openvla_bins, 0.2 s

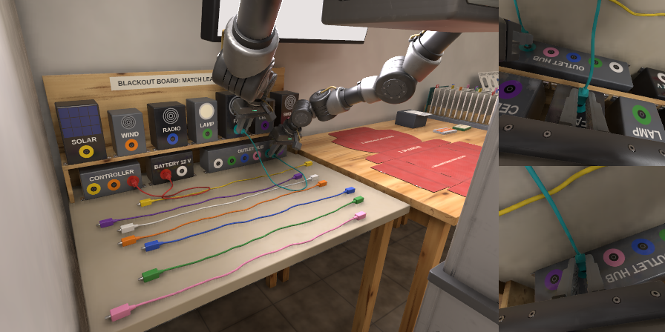R 92 -49 1175, -42 63 66, -83 3 -56, 14. L -25 -129 1061, -29 62 73, -85 18 -50, 14. Base. Camera 437, 2 -93 -38

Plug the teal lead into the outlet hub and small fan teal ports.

124 125 134 128 128 128 0 124 125 134 127 128 128 0 128 128 128
